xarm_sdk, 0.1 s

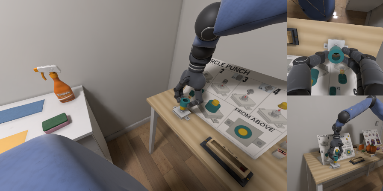R 539 235 915, 0 0 -100, 14 99 0, 35, tips 0 -28 175, 15 28 177, -15 29 177. Base. Camera 111 64 1286, 50 59 -63, 76 -65 0
arm.set_servo_cartesian([539.1, 234.7, 915.1, -179.9, 0.3, 171.7])
arm.set_gripper_position(193)
arm.move_thumb(0.0, -28.4, 175.3)
arm.move_index(15.2, 28.2, 177.4)
arm.move_middle(-15.2, 29.2, 177.2)
base.move(0.0, 0.0, 0.0)

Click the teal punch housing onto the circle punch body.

arm.set_servo_cartesian([539.2, 234.5, 910.3, -179.9, 0.3, 171.7])
arm.set_gripper_position(112)
arm.move_thumb(0.0, 0.9, 163.6)
arm.move_index(15.2, 4.4, 169.4)
arm.move_middle(-15.2, 5.1, 169.3)
base.move(0.0, 0.1, 0.0)
